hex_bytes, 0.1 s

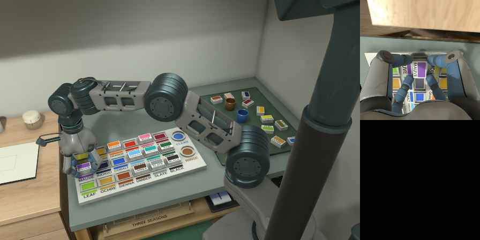R -312 735 696, 0 100 0, 40 0 92, 50, tips 0 -35 157, 34 0 157, 0 34 157, -35 0 157. Base. Camera 774, 0 62 79, 100 0 0

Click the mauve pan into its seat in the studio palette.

800800800800800800A9B8008008008188008018008258017E7800801800800800
